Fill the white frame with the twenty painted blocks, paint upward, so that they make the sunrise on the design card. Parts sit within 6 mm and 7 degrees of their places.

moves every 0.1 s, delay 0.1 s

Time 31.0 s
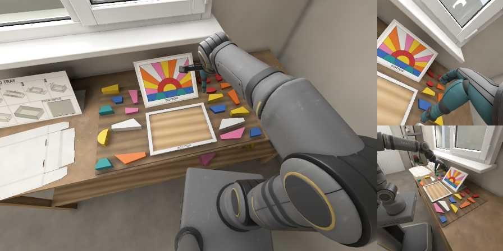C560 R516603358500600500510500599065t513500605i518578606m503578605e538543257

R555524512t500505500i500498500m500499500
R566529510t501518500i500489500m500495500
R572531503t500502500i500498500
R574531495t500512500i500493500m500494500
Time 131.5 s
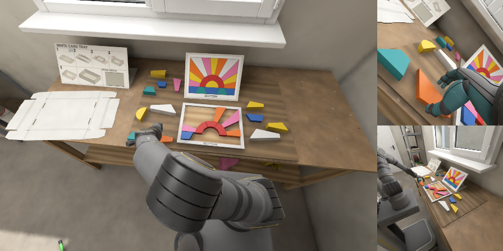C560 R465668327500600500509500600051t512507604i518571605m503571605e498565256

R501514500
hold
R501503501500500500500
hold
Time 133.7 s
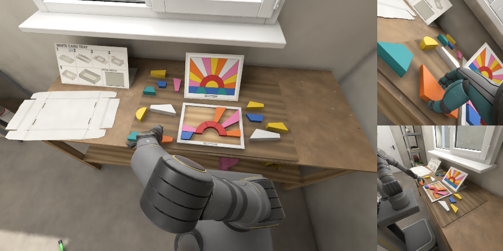C560 R465668327500600500509500600035t513514604i517563605m503561605e498565256

R519462515500510500500
R536471529500519500500
R550484542500528500500
R557493548500532500500
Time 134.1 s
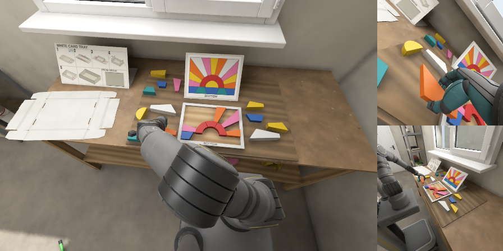C560 R474657335500600500527500596035t513514604i517562605m503561605e505560260

R560498549500533500500
R560500548500532500500
R554505544500529500500
R546511537500525500500
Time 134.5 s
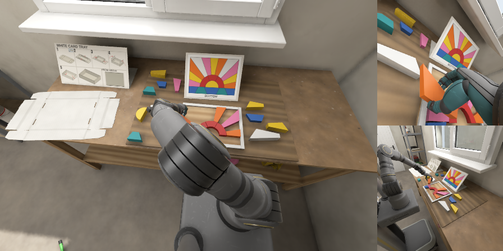C560 R494657352500600500561500579035t513514604i517562605m503561605e502564270

R532516526500518500500
R519517515
R508513506500504500500
R503507502
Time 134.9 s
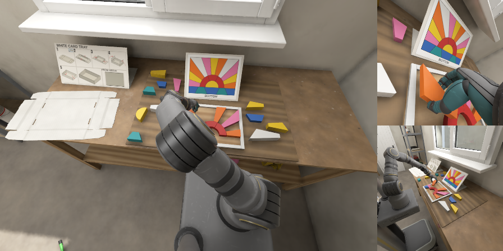C560 R502663358500600500573500568035t513514604i517562605m503561605e499569277

hold
Rt500512498i500493499
R501500500
hold
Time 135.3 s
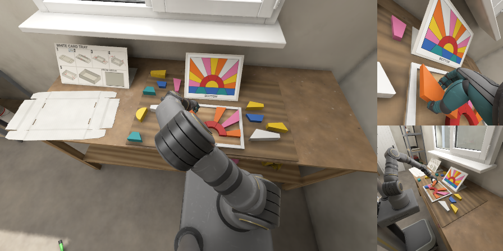C560 R502663359500600500573500568035t512514604i518562605m503561605e499570277

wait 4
R502500500
R502502501
R503503501
R502505501
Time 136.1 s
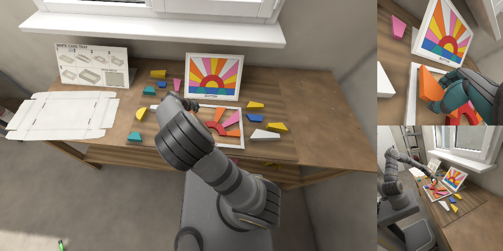C560 R502664359500600500573500568035t512514604i518562605m503561605e499570278

R502505500
R501506500
R501505500
R501505500
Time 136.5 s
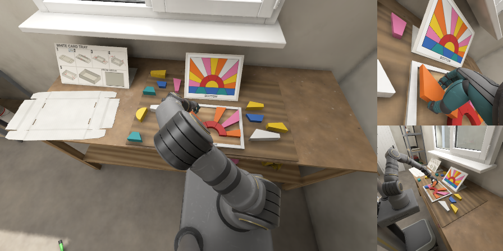C560 R502666359500600500573500568035t512514604i518562605m503561605e498571278

R501505500
R500506500
R500505500
R500505500
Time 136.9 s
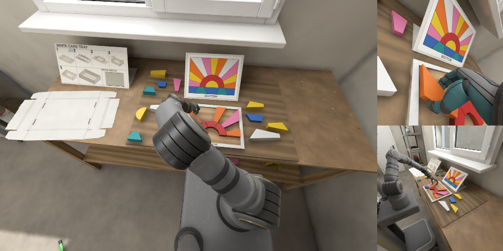C560 R502668359500600500573500568035t512514604i518562605m503561605e497572279

hold
R501502500
hold
hold
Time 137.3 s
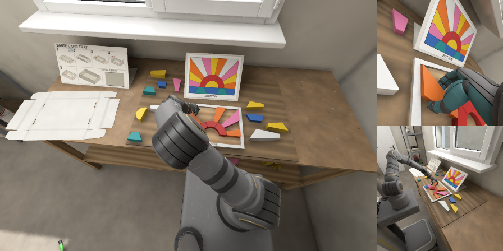C560 R502669359500600500573500568035t512514604i518562605m503561605e497573279

hold
Rt500506499i500496499m500498499
Rt499500500i500499500m500499500
Rt500499500i500501500m500501500
Rt500499500i500502500m500502500
Rt500498500i500503500m500503500
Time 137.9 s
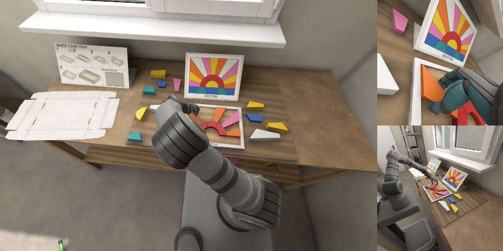C560 R502669358500600500573500568040t512512604i518565605m503564605e497573279

Rt500498500i500503500m500503500
Rt500496500i500503500m500504500
Rt501498500i500503500m500504500
Rt501499500
Rt501501500m500502500
R501495500
R501487500
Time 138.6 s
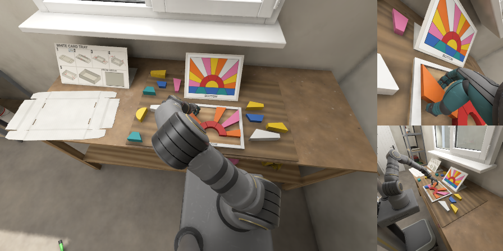C560 R502669359500600500573500568046t513510604i518568605m503568605e497573279

R496476502500497500500
R488467505500492500500
R472468510500483500500
R454477516500471500500
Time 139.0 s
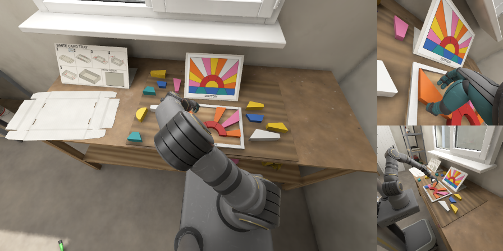C560 R500661359500600500569500572045t513510604i518568605m503568605e500568277

R440488521500463500500
R433496523500459500500
R437503522500461500500
R446509519500466501500
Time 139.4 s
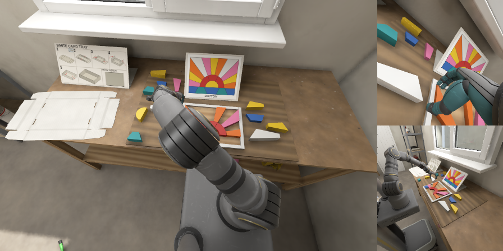C560 R480657366501600499534500594045t513510604i518568605m503568605e501570280

R462513514501475501500
R478516508501485501500
R491514504
R497509501500498501500
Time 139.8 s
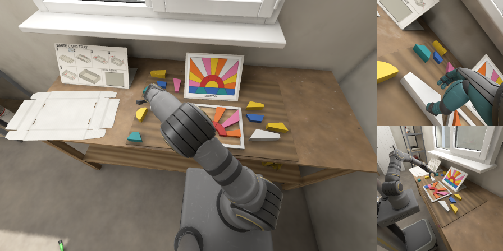C560 R467661370501600500507500600045t513510604i518568605m503568605e500574285

hold
R501500500
hold
hold
hold
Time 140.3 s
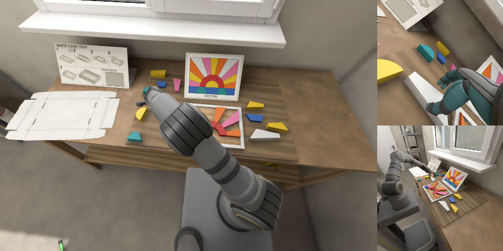C560 R467663370500600500506500600045t513510604i518568605m503568605e499574285

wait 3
R501505501t500496500i500504500m500504500
R501510501
R501513501t500497500i500503500
R501512500
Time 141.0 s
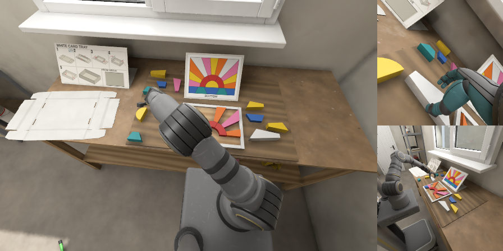C560 R467666370500600500506500600052t513507604i518572605m503572605e499576286

R501508500
hold
hold
hold
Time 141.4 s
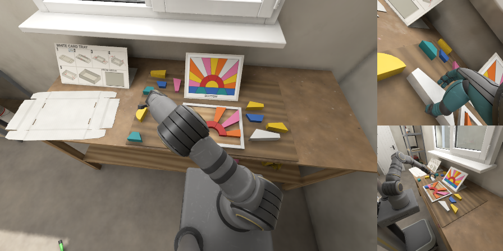C560 R467668370500600500506500600052t513507604i518572605m503572605e498577286

Rt500504500i500497500m500497500
Rt500506500i500495500m500495500
Ri500495500
Rt500505500i500495500m500495500
Rt500504500i500495500m500495500
Rt500504500i500495500m500495500
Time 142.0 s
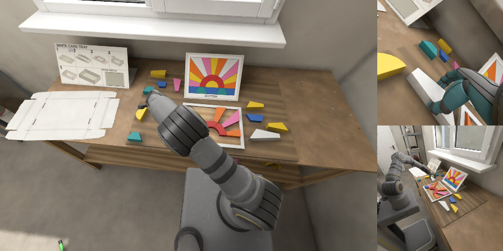C560 R467668370500600500506500600040t513513604i518566605m503567605e498577286

Rt500499500i500495500m501500500
Rt500501500i500499500m500499500
Rt500505500i500498500m500498500
Rt501510499i500496499m500497499
R501498500t501512498i500494499m500496499
R501490500
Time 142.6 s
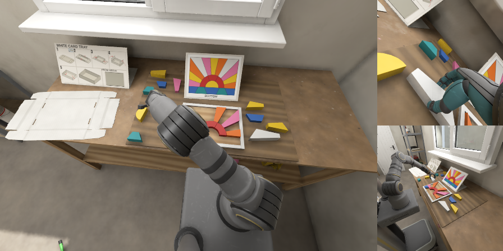C560 R467668370500600500506500600037t513514605i518563605m504565605e498577286

R502479500t500512498i500493499m500495499
R509465499500497500500
R520458498500493500500
R543465496500486500500
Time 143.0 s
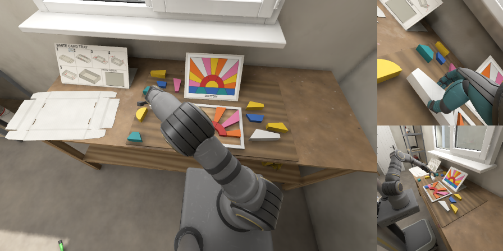C560 R469658370500600500504500600036t513515604i518562605m504565605e503570285

R561479494499480500500
R569491493499477500500
R565497493499478500500
R559498493500480500500
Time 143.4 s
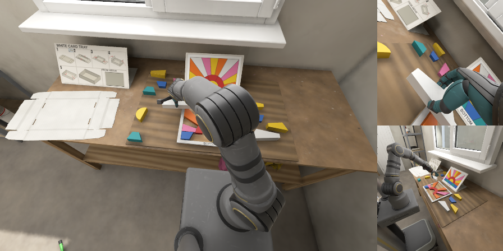C560 R490653368500600499480501598036t513515604i518562605m504565605e522559286

R554499494500481500500e561488507
R551499495500483500500e561493505
R549499495500483500500e561498503
R550499495500483500500e564503500
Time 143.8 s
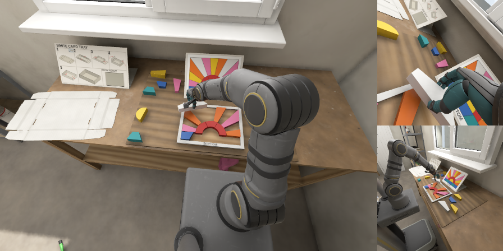C560 R507654366501600500460501591036t513515604i518562605m504565605e542556288

R554498495500482501500e565507497
R557498495499481501500e565511493
R564498494500478501500e567517489
R571500493500475501500e567523487
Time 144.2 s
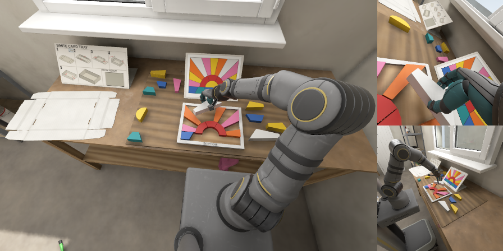C560 R526653364501600500440501580036t513515604i518562605m504565605e564559286

R570505493500476501500
R562511494500480501500
R542516496500486501500
R524518498
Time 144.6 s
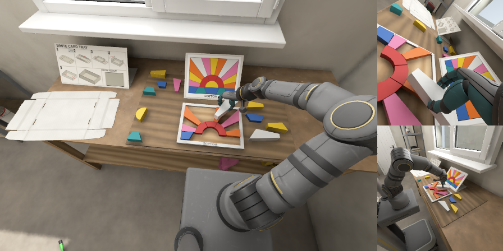C560 R547656363500600500422500563036t513515604i518562605m504565605e581567283

R509514499
hold
R501502500499500499500
hold
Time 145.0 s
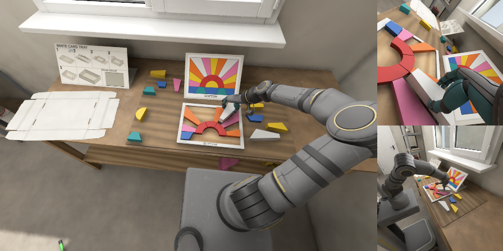C560 R549660362500600500421500561036t513515604i518562605m504565605e583570284

hold
R500500500500500500500
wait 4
R499502500
R499504500
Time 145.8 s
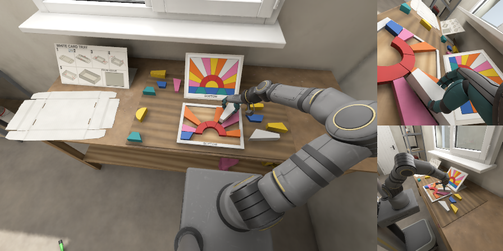C560 R549660362500600500421500561036t513515604i518562605m504565605e583570284

R499506500
R499505499
R498504497t502511498i499493499
R497503496
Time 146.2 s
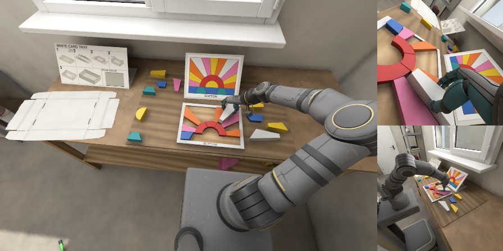C560 R549662362500600500421500561036t513515604i518562605m504565605e584571285

R497504496
R498505498
R499506499
R500506500
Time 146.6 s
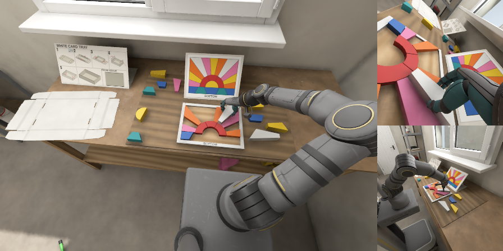C560 R548664361500600500421500561036t513515604i517563605m503565605e584571285

R500505500
R501505501
Rt500511498
hold
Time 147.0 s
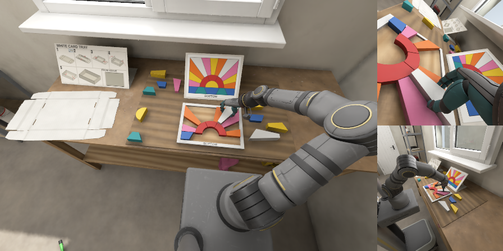C560 R548665361500600500421500561036t514515604i517563605m503565605e584572286

hold
Rt500509499i500494499m500496499
Rt500504500i500497500m500498500
Rt500499500i500501500m500501500
Rt500499500
Rt500498500i500502500m500502500
Rt500498500i500502500m500502500
Rt500496500i500504500m500504500
Rt500497500i500504500
hold
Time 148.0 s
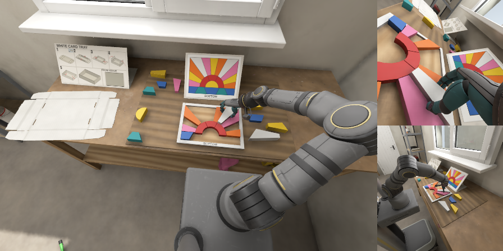C560 R548666361500600500421500561044t513511605i518566606m503568605e585572286

Ri500501500
R500499500
R501492500
R503482501500502500500i500501500
R515476506500511500500m500499500
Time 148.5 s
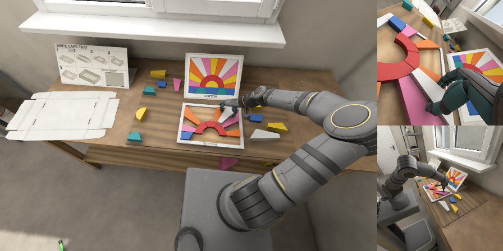C560 R548664361500600500421500561047t513509605i518568606m503570605e584571285

R530476512500523500500
R546483519500536500500t499500500
R557491523500544500500
R562497525500547500500
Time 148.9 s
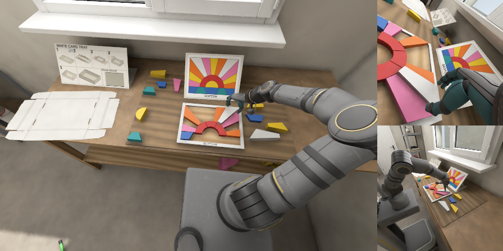C560 R559657365500600499441501581047t513509605i518569606m503569605e580566282

R563501525500548500500
R558504523501544500500
R550509521501539499500
R536513515501528499500
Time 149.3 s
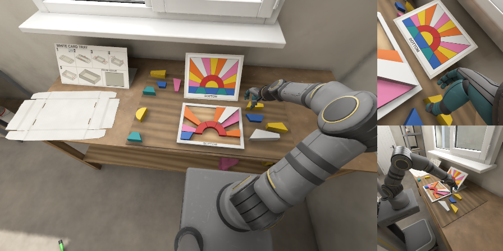C560 R579658374499600499491501600047t513509605i518569606m503569605e573564288

R521516509501517499500
R509513503
R503508501
hold
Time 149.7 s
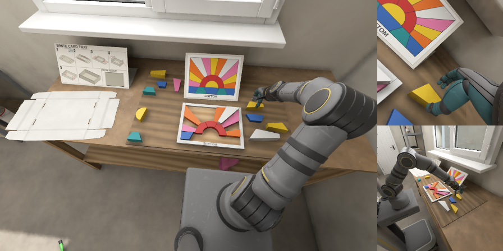C560 R586663377499600500511500599047t513509605i518569606m503569605e571566292

hold
hold
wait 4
R500505500t500501500i500499500
R500510500
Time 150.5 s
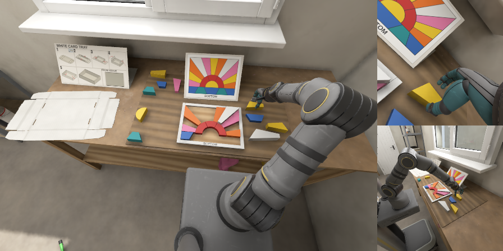C560 R586663377500600500511500599047t513509605i518569606m503569605e571566292

R500513500
R500512500
R500508500
hold
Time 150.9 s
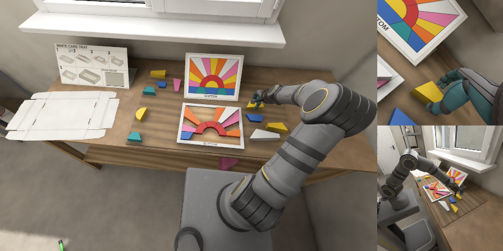C560 R586668377500600500511500599046t513510605i518568606m503569605e573568294

hold
hold
Rt500505500i500495500m500495500
hold
Rt500505500i500495500m500495500
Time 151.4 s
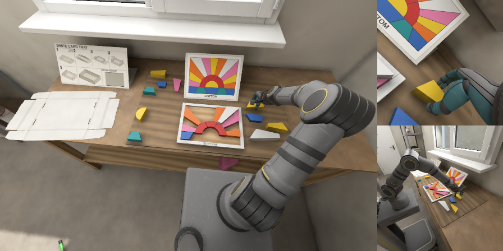C560 R586668377500600500511500599042t513512605i518566606m503567605e573569294

Rt500504500i500494500m500495500
Rt500504500i500494500m500495500
Rt500504500i500494500m500495500
Rt500499500i500499500m500495500
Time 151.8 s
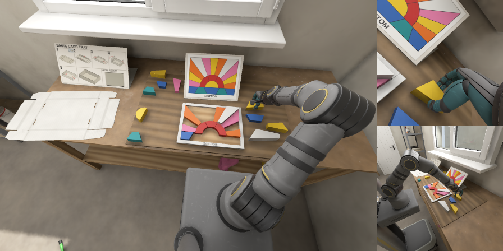C560 R586668377500600500511500599032t513516605i518561606m503561605e573569294

Rm500495500
Rt500502500i500497500m500499500
Rt500508499i500494499m500500499
Rt501512498i500492498m500499499
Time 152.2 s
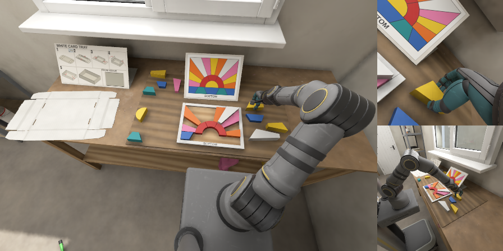C560 R586668377500600500511500599031t513514605i518560606m503558606e573569294

Rt501514498i500491498m500497499
R500494500
R500484500t501513498i499491498m500496499
R499471498500504500500
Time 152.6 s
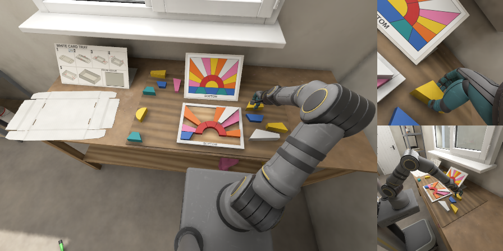C560 R586667377500600500511500599029t513517605i518559606m503558605e572568293

R496461495499511500500
R492462492499519500500
R489474489500527500500
R487486487500532500500e436487503
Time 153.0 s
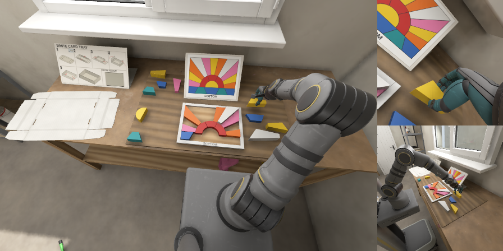C560 R585656375500600499525501597029t513517605i517559606m503558605e558560291

R487493485500535500500e433495505
R486496485500537500500e432501506
R486497484500539499500e431508506
R485498483500543499500
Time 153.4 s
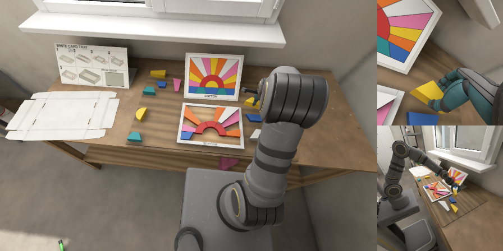C560 R580653370498600500561501579029t513517605i517559606m503558605e536559292

R483497481500546498500
R482497480500549498500
R481498480500550498500
R481499480500551499500
